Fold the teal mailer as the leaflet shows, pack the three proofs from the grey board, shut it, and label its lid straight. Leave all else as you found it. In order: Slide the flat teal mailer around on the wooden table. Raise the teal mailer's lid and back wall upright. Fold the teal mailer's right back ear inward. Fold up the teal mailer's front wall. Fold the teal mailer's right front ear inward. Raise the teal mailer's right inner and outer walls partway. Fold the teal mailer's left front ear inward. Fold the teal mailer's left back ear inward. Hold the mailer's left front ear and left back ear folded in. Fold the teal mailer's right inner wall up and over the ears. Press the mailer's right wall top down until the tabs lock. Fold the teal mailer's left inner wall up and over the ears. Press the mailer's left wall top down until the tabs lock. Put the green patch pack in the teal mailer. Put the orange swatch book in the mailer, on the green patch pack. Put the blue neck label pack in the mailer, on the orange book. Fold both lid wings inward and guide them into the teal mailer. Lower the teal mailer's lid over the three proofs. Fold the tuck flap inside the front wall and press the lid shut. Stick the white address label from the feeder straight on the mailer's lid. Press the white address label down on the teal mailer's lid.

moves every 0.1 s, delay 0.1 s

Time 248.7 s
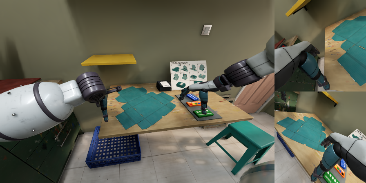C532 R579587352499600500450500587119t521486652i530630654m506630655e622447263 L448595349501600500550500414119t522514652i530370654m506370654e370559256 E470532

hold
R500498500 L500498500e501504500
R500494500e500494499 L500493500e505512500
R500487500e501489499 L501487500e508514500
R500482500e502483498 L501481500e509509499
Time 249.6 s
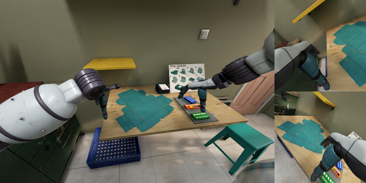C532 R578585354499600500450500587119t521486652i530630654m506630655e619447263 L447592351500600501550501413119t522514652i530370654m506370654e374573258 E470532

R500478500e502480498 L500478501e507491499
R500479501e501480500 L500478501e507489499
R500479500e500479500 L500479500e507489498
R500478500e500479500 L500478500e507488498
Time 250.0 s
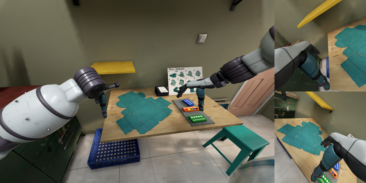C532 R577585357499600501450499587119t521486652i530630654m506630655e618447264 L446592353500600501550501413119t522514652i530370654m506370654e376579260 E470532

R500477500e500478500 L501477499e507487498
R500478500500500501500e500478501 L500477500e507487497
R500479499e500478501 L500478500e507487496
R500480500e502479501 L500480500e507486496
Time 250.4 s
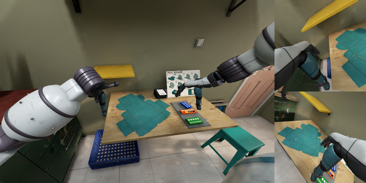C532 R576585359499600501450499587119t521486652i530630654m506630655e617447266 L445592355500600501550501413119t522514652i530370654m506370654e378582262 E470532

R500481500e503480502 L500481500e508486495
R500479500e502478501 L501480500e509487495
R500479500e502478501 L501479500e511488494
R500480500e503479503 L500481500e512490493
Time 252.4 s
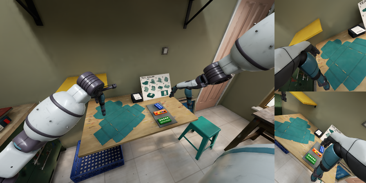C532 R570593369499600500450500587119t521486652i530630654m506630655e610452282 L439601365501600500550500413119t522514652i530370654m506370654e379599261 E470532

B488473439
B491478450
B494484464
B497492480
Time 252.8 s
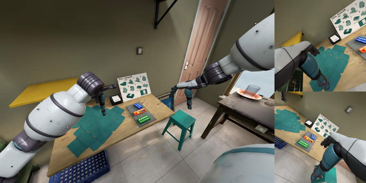C532 R570593369499600500450499587119t521486652i530630654m506630655e612453281 L439600365500600500550500413119t522514652i530370654m506370654e380598264 E470532

hold
hold
hold
hold
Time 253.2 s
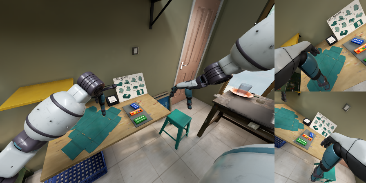C532 R570593369499600500450500587119t521486652i530630654m506630655e616453280 L439601365500600500550500413119t522514652i530370654m506370654e384598266 E470532

hold
hold
hold
hold
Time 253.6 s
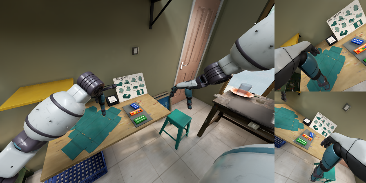C532 R570593369499600500450500587119t521486652i530630654m506630655e614452280 L439600365500600500550500413119t522514652i530370654m506370654e382598265 E470532

hold
E509505
E532519
E563537
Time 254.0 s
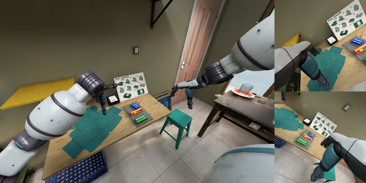C533 R573592367499600500452500588119t521486652i530630654m506630655e616452278 L442600366501600500548500412119t522514652i530370654m506370654e384598267 E471532

E586551
E589553
E570541
L500500500
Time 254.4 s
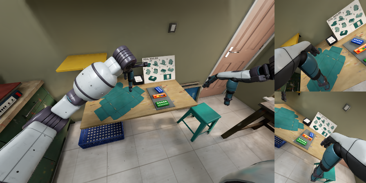C544 R615588337499600500483500599119t521486652i530630654m506630655e627447239 L491596379501600500517500401119t522514652i530370654m506370654e404594305 E490544

hold
hold
hold
hold
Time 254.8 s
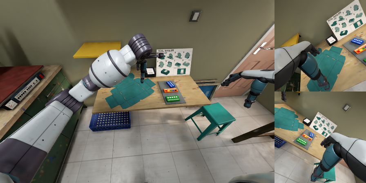C547 R625587326499600500493500600119t521486652i530630654m506630655e627446227 L506594380501600500507500400119t522514652i530370654m506370654e412592315 E496547

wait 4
R501501501
R502501503501500500500
R502501504501500499500
R503502505501499499500
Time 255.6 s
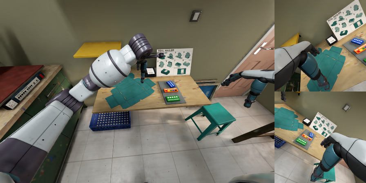C547 R626587327500600501493499600119t521486652i530630654m506630655e628447227 L506594380501600500507500400119t522514652i530370654m506370654e412592315 E496547

R503502506501499499500
R504502507502500499500
R504502508502500499500
R505504508503499499500
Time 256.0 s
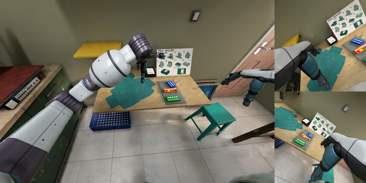C547 R628588330501600503493497600119t521486652i530630654m506630655e631450226 L506594380501600500507500400119t522514652i530370654m506370654e412592315 E496547

R505504510503499498500
R506504511503500498500
R506503512503500498500
R506504513503499498500
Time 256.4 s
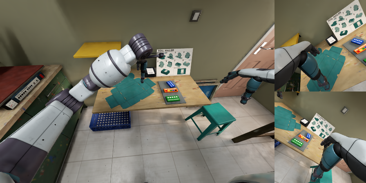C547 R630589334504600507492493599119t521486652i530630654m506630655e638456225 L506594380501600500507500400119t522514652i530370654m506370654e412592315 E496547

R506505514503499498500e520522496
R507505515504500498500
R507505516504500498500
R507505516504500498500
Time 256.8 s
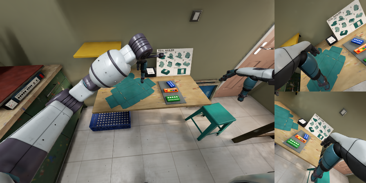C547 R633591341506599512491489599119t521486652i530630654m506630655e646464224 L506594380501600500507500400119t522514652i530370654m506370654e412592315 E496547

R506506517504500497500e521529499
R506506519504500497500e522532498
R506506520504500497500e522534499
R506506520504500498500e521536500
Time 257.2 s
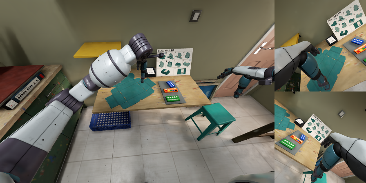C547 R636594349510598517490484598119t521486652i530630654m506630655e654476224 L506594380501600500507500400119t522514652i530370654m506370654e412592315 E496547

R506506520504501498500e520538500
R505507520503501497500e519540502
R504507521503501497500e518542503
R503506522503501498500e516542504
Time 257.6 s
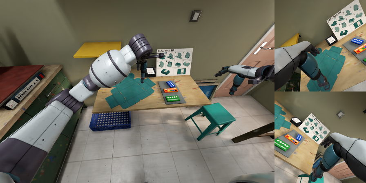C547 R638597358514597521490480597119t521486652i530630654m506630655e662491225 L506595380501600500507500400119t522514652i530370654m506370654e412592315 E496547

R503508522503501498500e515544506
R502508523503501497500e513544508
R501507523503502497500e511544510
R499509522502502498500e509546512
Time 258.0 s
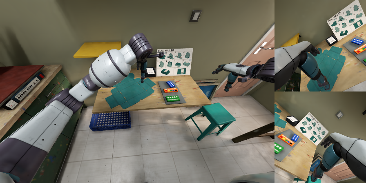C547 R639600367517595525491477597119t521486652i530630654m506630655e669509228 L506594380501600500507500400119t522514652i530370654m506370654e412592315 E496547

R499508523502502498500e507546513
R497509523e505547514
R496509522501502499500
R494509522
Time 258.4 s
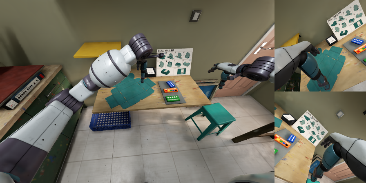C547 R638603377519595526493475597119t521486652i530630654m506630655e672529233 L506594380501600500507500400119t522514652i530370654m506370654e412592315 E496547

R493510522500501498500
R491510522500501499500
R489510521499502499500
R487509520
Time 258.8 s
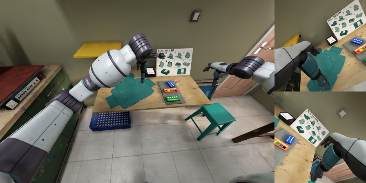C547 R635607387521595525495476597119t521486652i530630654m506630655e671549241 L506594380500600500507500400119t522514652i530370654m506370654e412592315 E496547

R485510520498501500500
R483510520497500500500
R481510519497500500500e484538526
R480510518497500500500e482537525
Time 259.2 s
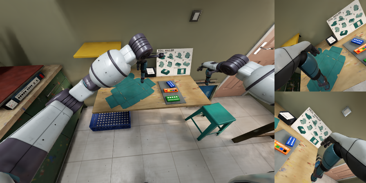C547 R628612395521596521495480598119t521486652i530630654m506630655e666566251 L506594380500600500507500400119t522514652i530370654m506370654e412592315 E496547

R478510518497499501500e480536526
R477509518496499501500e478534526
R475511516496499501500e476532527
R473510516496498501500e475529526
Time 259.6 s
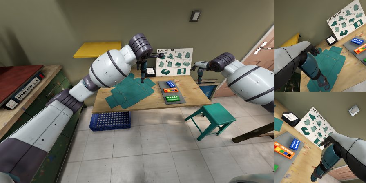C547 R619616403519597516494485599119t521486652i530630654m506630655e657582263 L506594380500600500507500400119t522514652i530370654m506370654e412592315 E496547

R471511515495497502500e474528526
R470510514495497502500e472526526
R469508513496497502500e472524525
R469507512496497501500e471521524
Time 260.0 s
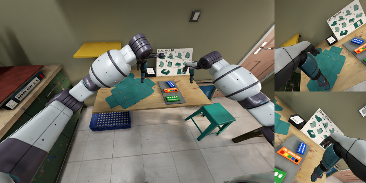C547 R606620409516598509491492599119t521486652i530630654m506630655e646594274 L506594380500600500507500400119t522514652i530370654m506370654e412592315 E496547

R468508511495497501500e470520524
R467505511495496502500e470517524
R466506509495495502500e470516522
R466505508495495502500e470515521
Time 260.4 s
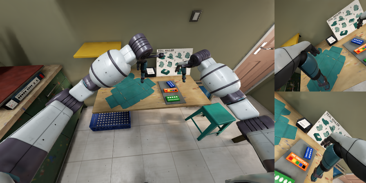C547 R592623413513599503485499599119t521486652i530630654m506630655e634602284 L506594380500600500507500400119t522514652i530370654m506370654e412592315 E496547

R466502507496496501500e471512520
R467503506496496501500e471511519
R468501505496495502500e472509518
R469501504495495502500e473507517
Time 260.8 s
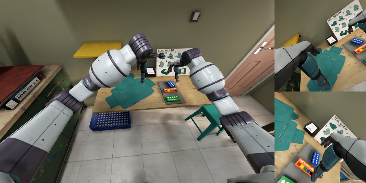C547 R578624416510599497478505598119t521486652i530630654m506630655e621608293 L506594380500600500507500400119t522514652i530370654m506370654e412592315 E496547

R469501503496495501500e473506516
R470500503496495501500e474505514
R472499502497495501500e476504513
R474499501497495501500e478504512
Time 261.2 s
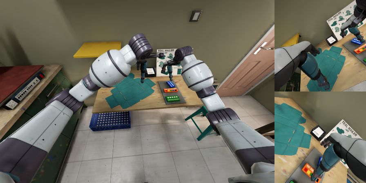C547 R566624417509599492472510595119t521486652i530630654m506630655e609611300 L506594380500600500507500400119t522514652i530370654m506370654e412592315 E496547

R475500501497496501500e479504511
R477499501497496501500e480502510
R480498501497496501500e482501509
R482498500498497501500e484501507
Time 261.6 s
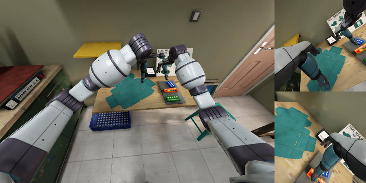C547 R554624417508599488464514592119t521486652i530630654m506630655e600612304 L506594380500600500507500400119t522514652i530370654m506370654e412592315 E496547

R484499499498497501500e486502506
R486498500498497501500e488500505
R488499500e490500505
R490498500499498500500e492500503
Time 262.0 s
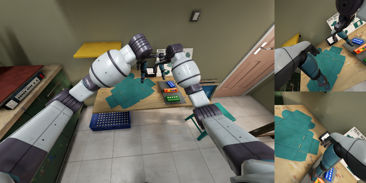C547 R547623417507599485460517590119t521486652i530630654m506630655e594613307 L506594380501600500507500400119t522514652i530370654m506370654e412592315 E496547

R493499499
R496499500
hold
R499500500
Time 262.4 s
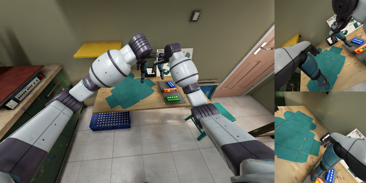C547 R545623417508598484459517590119t521486652i530630654m506630655e592613308 L506594380501600500507500400119t522514652i530370654m506370654e412592315 E496547

hold
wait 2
R488512514t500503501i500497501m500497500 L482513501499500500500t500497501i500503501m500503500
R476523529t500506501i500494501m500493500 L464526503498499500500t500494501i500506501m500507500
R468529536t500509501i500491501m500490500 L453533504497498499500t500491501i500509501m500510500
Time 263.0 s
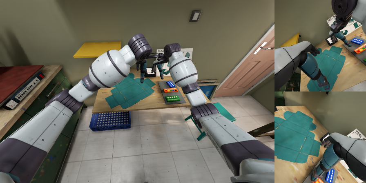C547 R543624419507599484459517590119t521487652i530629654m506630654e589612310 L503596380500600500507500400119t522513652i530371654m506370654e409593314 E496547

R467526537t500510501i500490500m500489500 L453531505497498499500t500490500i500510500m500511500
R469526536501499500500t500511500i500490500m500489500 L456530503497499500500t499490500i500510500m500511500e465509476
R472527535t500511500i500490500m500489500 L459531502497499500500t499489500i500510500m500511500e466507476
R474529533t500502500i500499500m500499500 L458530503497499500500t500494500i500510500m500511500
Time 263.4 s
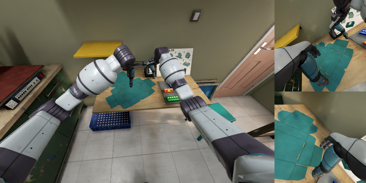C547 R530636434508598483458519589097t522499654i530616655m506617654e575607318 L485610381501600495509495401097t522501653i530384655m506383654e395599303 E496547

R475531532t500514501i500490501m500494500 L456531503497499500500t500494500i500504500m500505500
R482537528t500502500i500499500m500498500 L456530504497498499500t500495500i500504500m500504500
R490540522t500502499i500498499m500496500 L456531503497498499500t500499500i500500499m500501500
R497528513t500500499i500501499m500498500 L457532503497499500500t500491500i500506500m500504500
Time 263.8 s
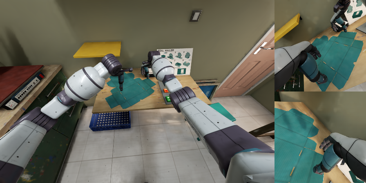C547 R520650447507598483458519589078t522510654i530608656m506610654e560597326 L466623382502600491511491401080t521493653i530392655m506393654e383602292 E496547

R500511505t501517499i500489500m500492499 L458530503498499500500t500499500i500501500m500501500e476500477
Rt500502500i500498500m500499500 L458529503498498500500t500494500i500505500m500502500
Rt500496500i500501500 L457531502497499500500t500502500i500499500m500499500
Rt499490500 L458533503497499500500
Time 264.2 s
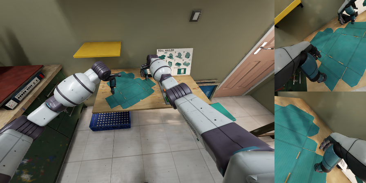C547 R519657451507598484458518589065t522518653i530603655m506605654e555594328 L447636384502599487513487402073t521488653i530396655m506395654e372603282 E496547

L461533505498499500500
Ri500501500m500501500 L469537508499499500500
L478538510
L488526506500499500500e500503496
